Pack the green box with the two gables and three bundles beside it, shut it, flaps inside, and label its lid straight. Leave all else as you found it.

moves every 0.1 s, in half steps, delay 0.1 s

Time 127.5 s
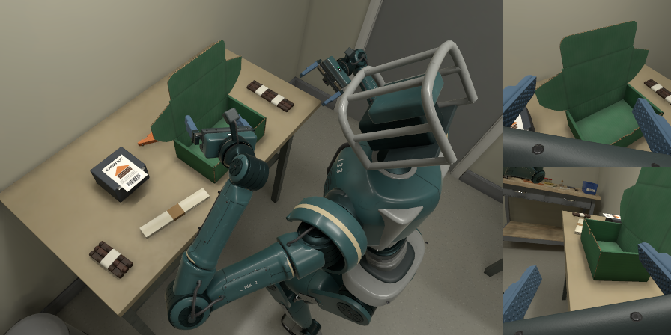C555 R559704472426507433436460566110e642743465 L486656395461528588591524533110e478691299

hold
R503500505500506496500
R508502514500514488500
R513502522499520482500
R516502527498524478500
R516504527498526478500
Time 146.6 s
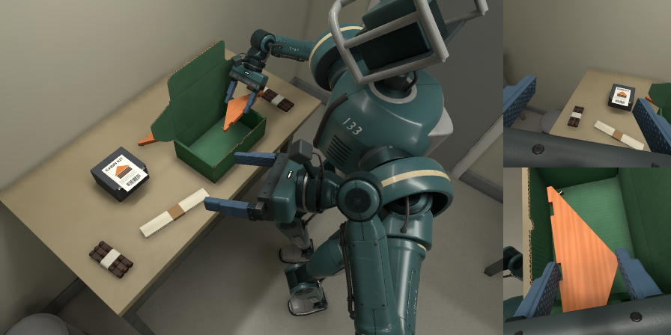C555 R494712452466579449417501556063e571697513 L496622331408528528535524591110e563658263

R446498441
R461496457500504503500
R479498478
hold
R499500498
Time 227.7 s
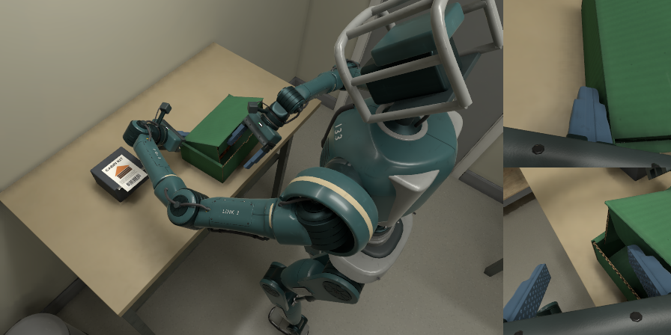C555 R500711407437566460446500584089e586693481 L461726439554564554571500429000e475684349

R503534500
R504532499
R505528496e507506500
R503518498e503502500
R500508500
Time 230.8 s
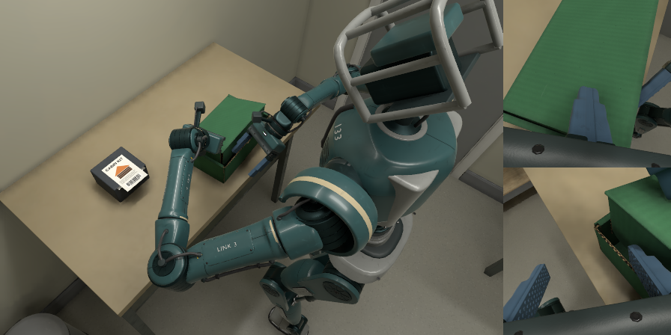C555 R504717405437567460447501585090e590697480 L483707423527570566592501462000e471678312

R531496492 L508514497
R534500489 L509518496
R536502488 L511522494499498498500
R533508490502498499500 L511522494
R521518494 L511522494
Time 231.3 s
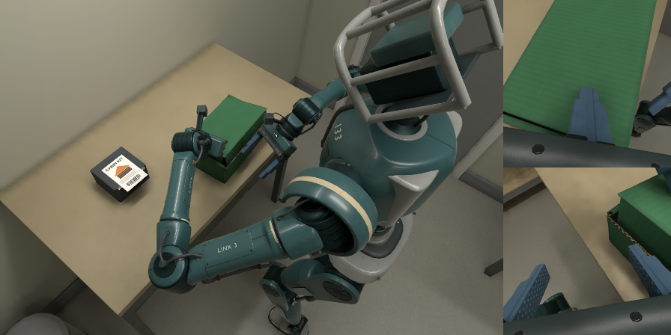C555 R513716402437567461448500585090e595698480 L485710422527570566593500462000e472680311

R509530498500496500500 L509522496
R502536499 L511522494
R500536500500496500500 L511522494
R500536500 L509522496
R498532501500498500500 L508520497
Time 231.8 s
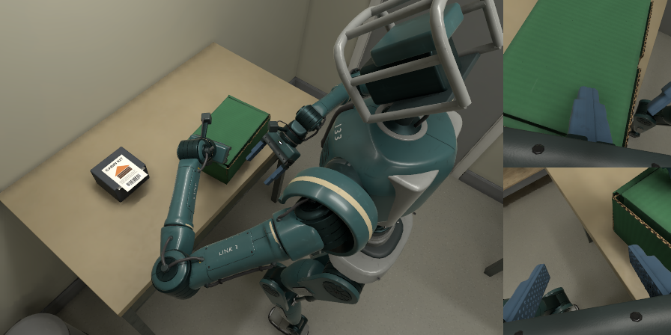C555 R515724401438567459445500583090e600700479 L488716421527570566593500462000e473682309

R500520500 L506512498
hold
hold
hold
R490498507500498500500
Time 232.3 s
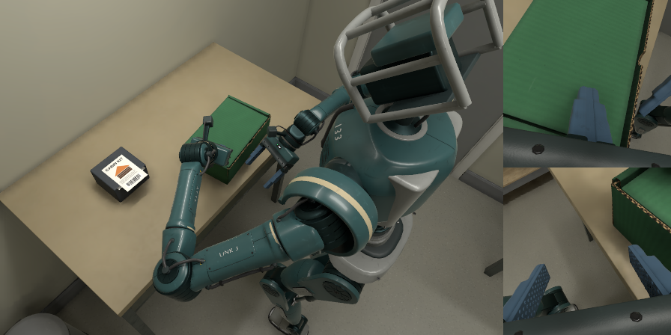C555 R515728401438567459444500583090e601701479 L488717421526570566593501463000e474682309

R484498515500496500500e488482514
R479498518500496500500e486478515
R479498518
R480498517500498500500
R479498518500498500500
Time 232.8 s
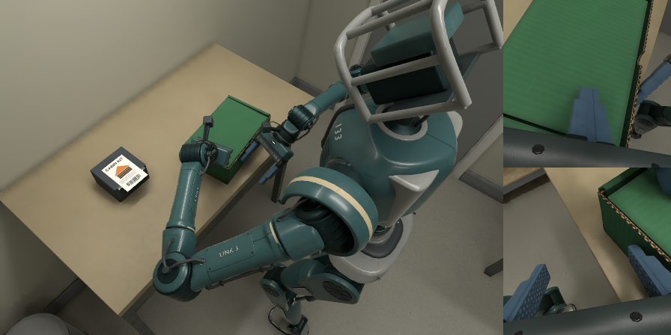C555 R511727405440567457442500581089e599698481 L488717421526570566593501463000e474682309

R484500515
R488500511501500502500
hold
hold
R510490500 L503488498497500500500
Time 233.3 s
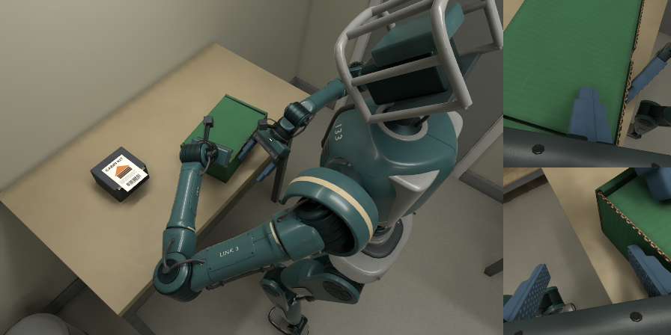C555 R510727406441567455440501580089e598696482 L489717421526570567593501463000e474682309

R526478498 L498466497498502501536
R531456502 L476448488505504506500
R524438512501500502460 L455452474510506513500
R507430532500496500460 L433462461516510521500
R490432553500492500460 L420474450519512526500
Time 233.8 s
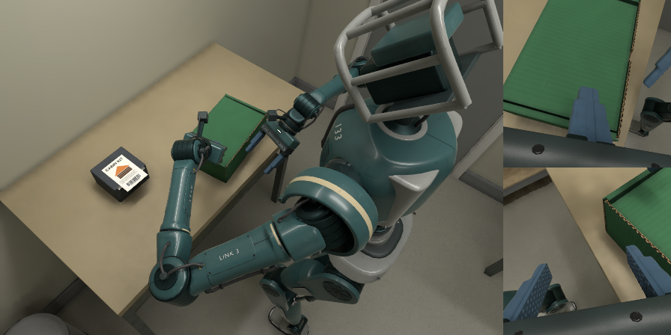C555 R515717408440567456441500580080e601693485 L483707416524569568591509460000e473678305

R471454574502488499460 L412484443522512529500
R457480590502486499460 L415490444520512530500
R453492598500486497460 L419498446518510531500
R457496600500486497460 L426502451518510531500
R459496598502486499460 L431506455517510532500
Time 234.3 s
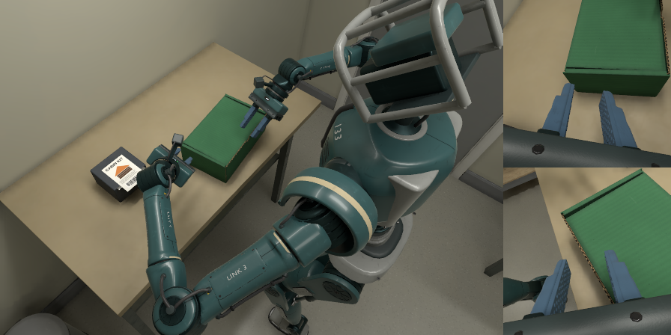C555 R506708430447568450432500573035e602679492 L460704402514560578580540455035e478672289

R459498601503486500500 L435508457517510532500
R459500596503486498500 L441510462517508532500
R460504593503488498500 L442512463518508534500
R470504573503492500500 L444514465518508534500
R480504553503496500500 L445516467517506532500
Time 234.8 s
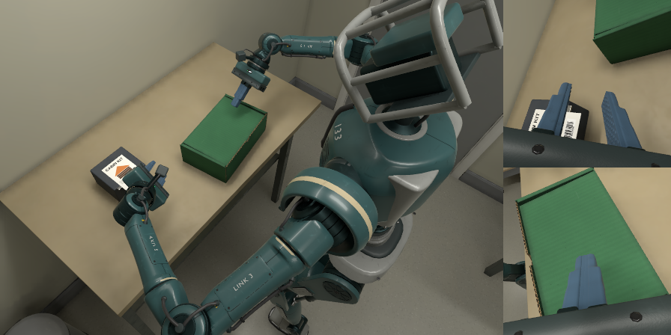C555 R495709456454570445423500564000e596677492 L444706391503549587560569459036e484672281

R489502528 L452530476515502526500
L459544488512502519500
L472552499
L486546505
L495528506
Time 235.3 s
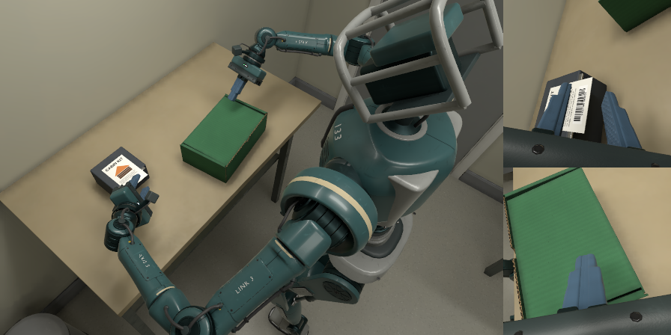C555 R493709461455571445422500563000e593676492 L433716387498540592546582465036e486680283

hold
R500500500 L500500500
hold
L498500501
L488502507
L478506514
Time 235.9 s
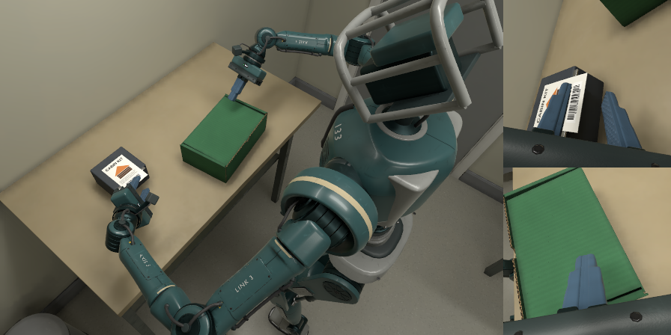C555 R493709461455571445423500563000e593676492 L432719387497541591546582465036e486682285

L476510518500498500500
L476508515498498501480
L484498509
L492490506500500500472
L495486504
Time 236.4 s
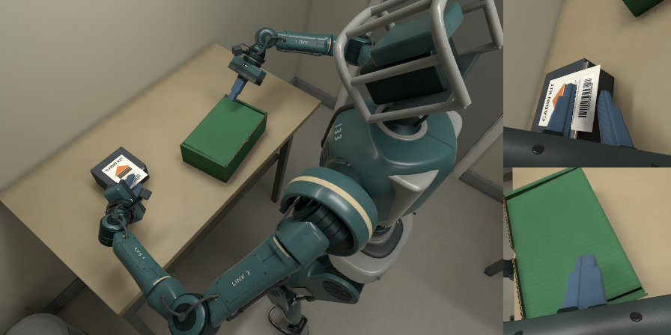C555 R493709461455571445423500563000e593676492 L427719391497541591546582465016e483685291

L495484504e494488499
hold
hold
L500500500
L498500501500500500495
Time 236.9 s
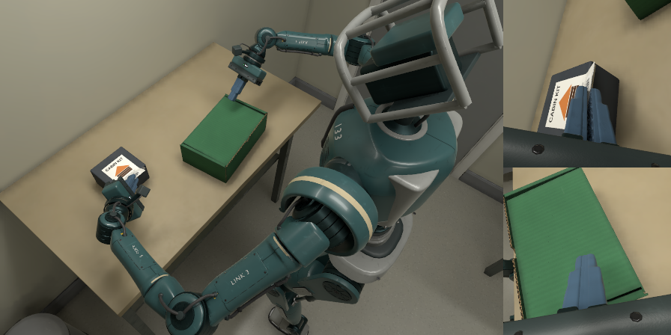C555 R493709461455571445423500563000e593676492 L426717391497541591546582465003e483684291

hold
L502488499
L506470495500500500500
L511442492
L510420490
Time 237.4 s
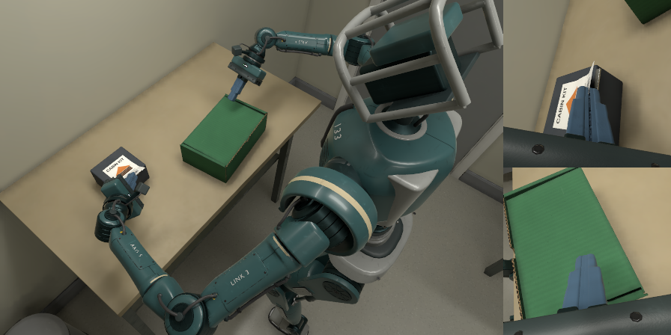C555 R493709461455571445423500563000e593676492 L427710391496541591546582465000e482680288

L510420493
L508436494
L506458495
L503480498
hold
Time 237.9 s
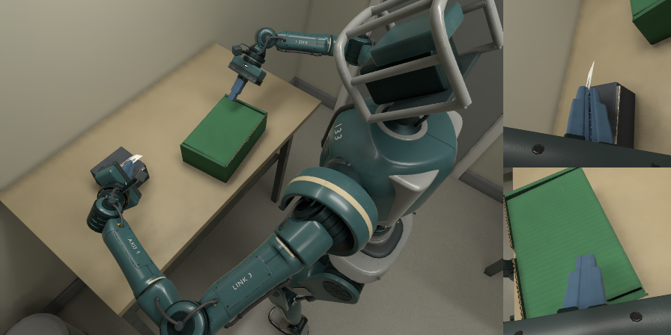C555 R493709461455571445423500563000e593676492 L429696389496541591546582465000e482673284

hold
hold
hold
L517500512
L536498528500498500500
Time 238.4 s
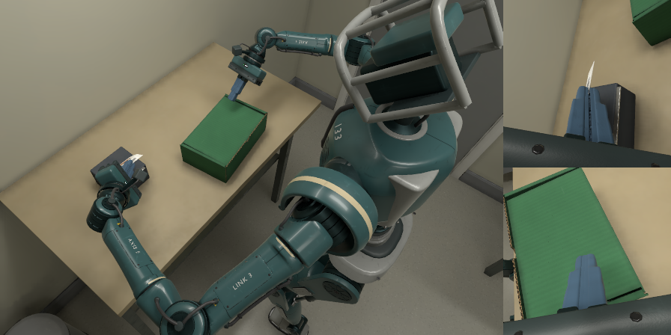C555 R493709461455571445423500563000e593676492 L430696390497541591546582465000e482673284

L558498541500496500500
L573496550501494502500
L582498559500494500500
L584496562500494500500
L586496561
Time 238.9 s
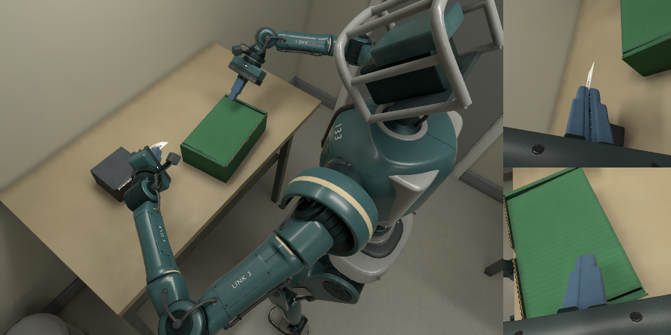C555 R493709461455571445423500563000e593676492 L447696402493541591547582467000e482671283

L589496561502496499500
L586496561
L587496562500494500500
L584498562500494500500
L584496562500494500500e500572573
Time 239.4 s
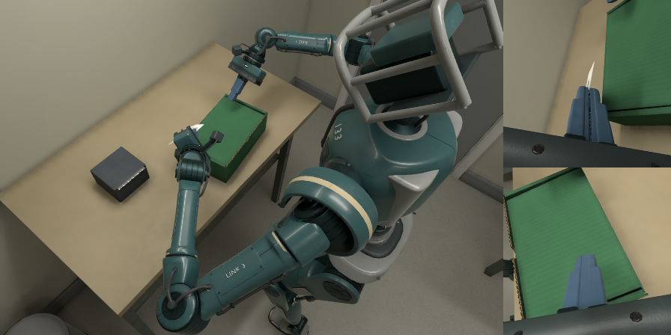C555 R493709461455571445423500563000e593676492 L473695421489541591549582469000e479682296

L584496562500494500500e504570585
L583496560501494502500e510568590
L581500557501494502500e519564591
L572508549500494500500e526554581
L550528533
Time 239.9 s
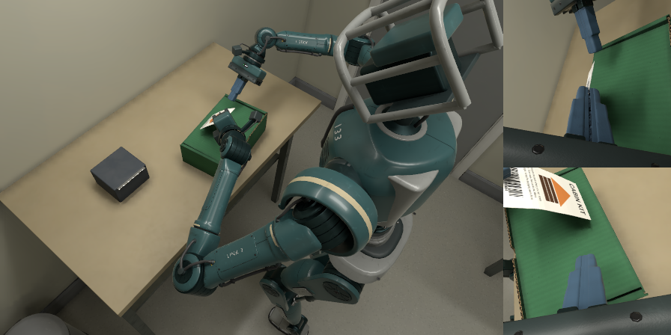C555 R493709461455571445423500563000e593676492 L494695436484541590550582472000e482700319

L526548515
L511550504e554556492
L506544498e584576492
L505538496e595574493
L505534496e589558495
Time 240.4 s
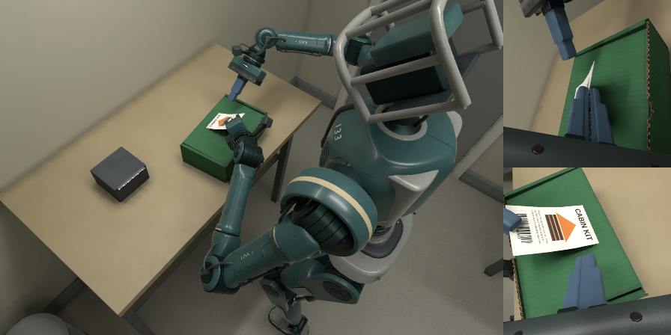C555 R493709461455571445423500563000e593676492 L498707438484541590550582472000e499715320

L506534495e583546497
L506530495e568534497
L503518498e540518497
L500506500e514506499
Le503500500
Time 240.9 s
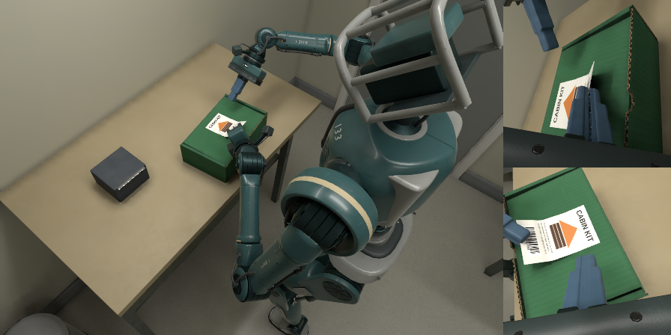C555 R493709461455571445423500563000e593676492 L499713437483541590550582472000e513722319

hold
R499502498
R490506487
R480512473500498500500
R471518462
R466520455
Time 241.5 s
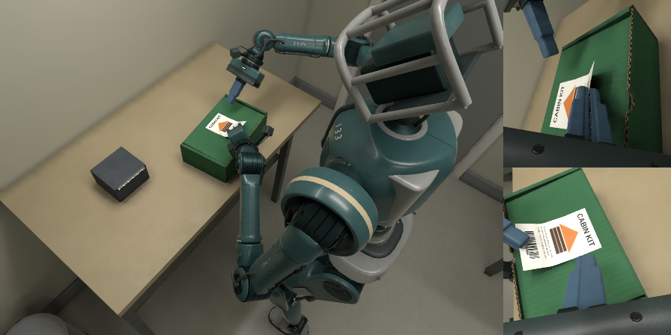C555 R490711457455571445422500563000e589678490 L499713437483541590550582472000e513722319

R466522451
R468520454500498500500
R472520463
R480522473
R489524486
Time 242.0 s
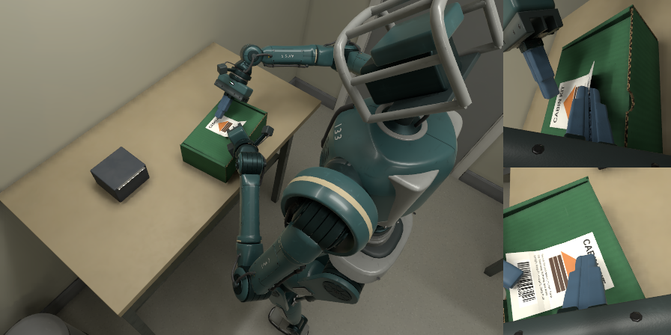C555 R483716446456571444421500562000e582680486 L499713437483541590550582472000e513722319

R496522495
R500516500
L500502500
R500514500500500497500
hold
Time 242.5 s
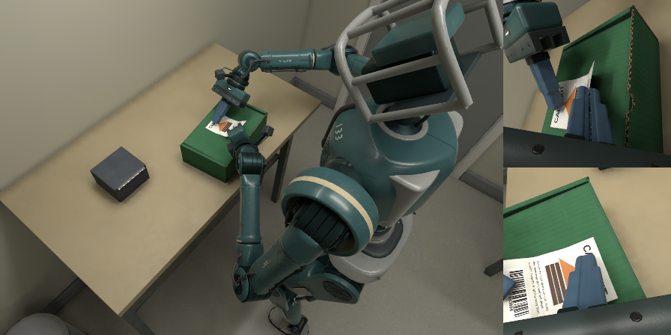C555 R481718444455570444421499562000e581682485 L499713437483540590550582472000e513722319

L500500500500500500514
L500500500500500500512
hold
hold
R503512500 L500500500
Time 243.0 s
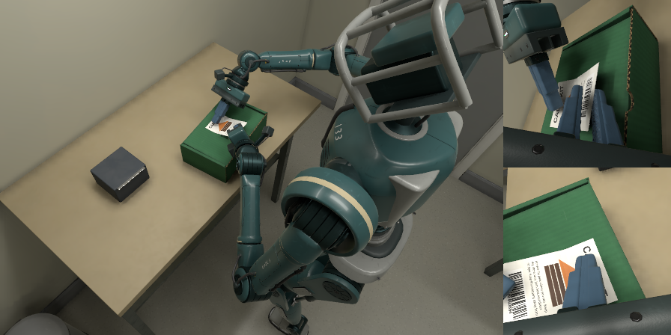C555 R481718444455570444421499562000e580682485 L499713437483540590550582473012e513722319

R509500498 L509492496e534516509
R518488494e511486512 L518484491500500500540e570526517
R532486483 L517480482500500500540e559518508
R542494476 L507476472500498500540
R532514483 L482474463500498500537
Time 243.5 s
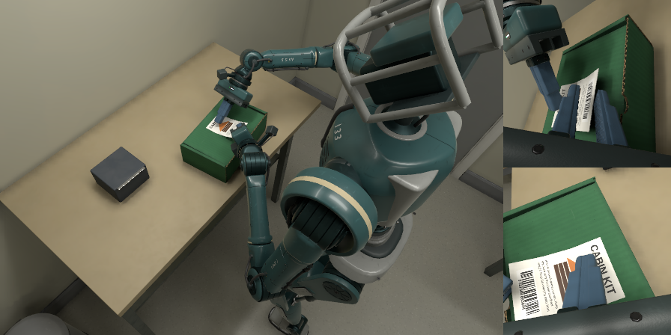C555 R485716442456571444421500562000e583680487 L502710435484540590550582472023e523726321

R515520494 L458472454
R503516498 L442470449
R503506498 L437468443
R510496493 L438470444
R522488486 L444472449
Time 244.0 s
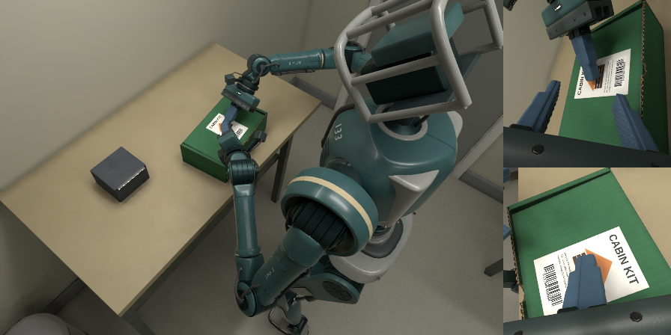C555 R489718440456570444421499562000e587681488 L492702422483540590550582473060e514721310

R534488482 L456476461e472474463
R543498478 L470482473500500500500e482482476
R532512483 L485492486e492490489
R514520492 Le498496497
R503516498
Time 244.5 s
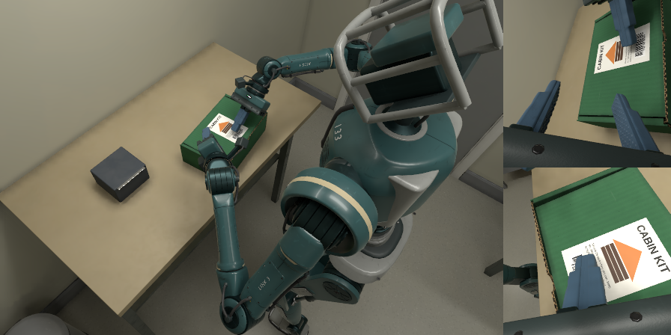C555 R497718436456571445421500562000e593681490 L482697413483540590550582473060e507714301

L498502501
hold
hold
hold
R501486502
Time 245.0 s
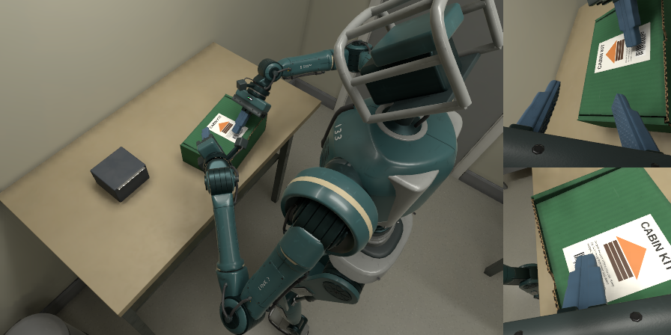C555 R498719435456570444421499562000e594682490 L481697413483540590550582473060e507714301

R504466505500500497540
R512448526500500500540
R526448548500500500540
R537450570500500500540
R545454579500498500539
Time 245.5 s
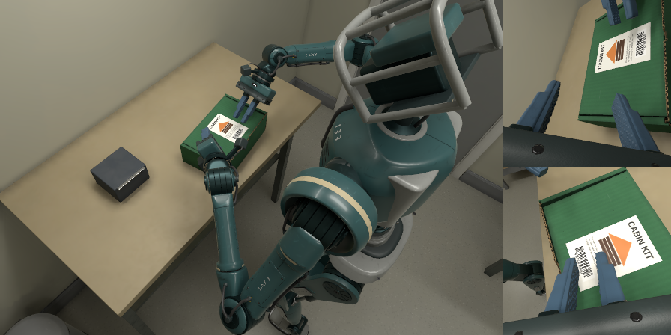C555 R502709442456571445422500562025e597677492 L481697413483540590550582473060e507715301

R545456584
R542458579500500500500
R533466563
R522478543
R512490523
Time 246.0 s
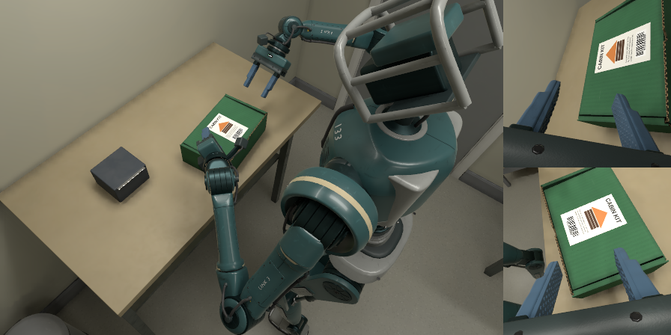C555 R512698462456571444421500562060e610670495 L481697413483540590550582473060e507714301

hold
R500500500
hold
hold
hold
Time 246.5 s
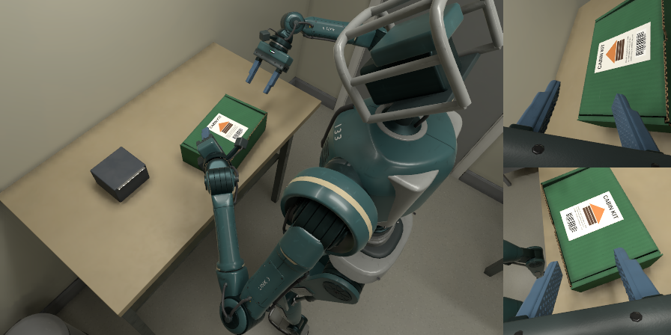C555 R513697464456571444421500562060e612670495 L481697413483540590550582473060e507714301

hold
hold
hold
hold
hold
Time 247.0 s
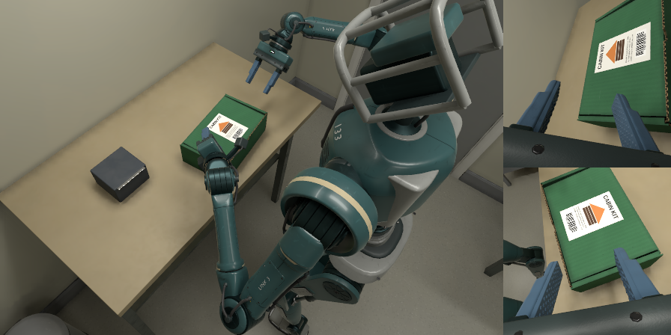C555 R513697464456571444421500562060e612670495 L481697413483540590550582473060e507714301

done
